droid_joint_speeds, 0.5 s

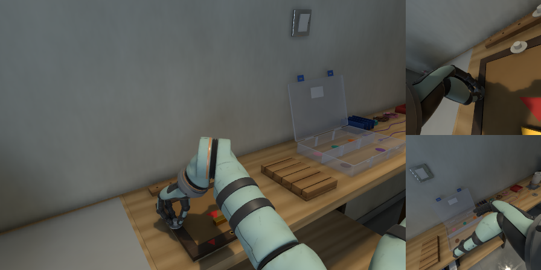R joints 109 81 -37 142 -119 99 -64, 374 -85 382, 23 78 -57, 88 -42 -22, 81, tips 13 -10 103, 18 89 104, 3 90 105. L joints -9 53 41 102 63 -98 72, 342 668 31, 1 1 -100, -51 -86 -2, 5, tips 12 -30 104, 20 -47 105, 5 -48 105. Torso joints 173. Base. Camera -121 669 413, 92 -14 -37, -17 -98 -5

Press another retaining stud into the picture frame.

[0.01, -0.02, -0.02, -0.01, -0.01, 0.00, 0.00, 0.00, 0.000, 0.000, 0.000, 0.000, 0.000, 0.000, 0.000, 0.000, 0.000, 0.01, -0.02, -0.04, -0.03, -0.06, 0.06, -0.03, 1.00, 0.000, 0.000, 0.000, 0.000, 0.000, 0.000, 0.000, 0.000, 0.000, -0.001, 0.000, 0.000, 0.000]
